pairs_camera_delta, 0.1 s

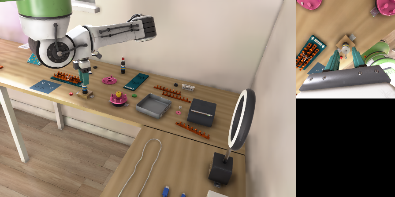R -341 -96 1181, -7 83 55, 57 49 -66, 40. Base. Camera 684, 7 -83 -55

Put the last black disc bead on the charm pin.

position x=+3 y=-38 z=-22 rotation rx=+0.0 ry=-0.1 rz=+0.0 | base forward=+0 left=+0 turn_left=+0.0
